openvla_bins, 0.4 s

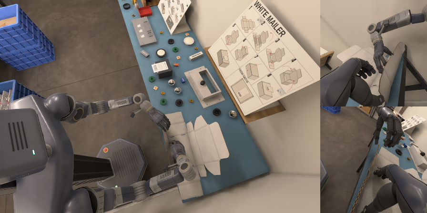R 84 294 956, -8 39 92, -16 -91 38, 96, tips 15 -12 123, 21 104 125, 4 106 125, -13 107 122, -28 104 102. L 14 135 968, 45 67 58, -54 -31 78, 59, tips 15 -9 125, 21 -82 125, 4 -84 126, -12 -83 121, -27 -84 109. Base. Camera 1824, -2 -38 -93

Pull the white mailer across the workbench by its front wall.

128 128 128 128 128 128 254 128 128 128 128 128 128 128 128 128 128 128 128 128 128 128 151 114 136 127 130 138 122 128 128 128 128 132 128 128 134 128 128 133 128 128 133 128 128 128 128
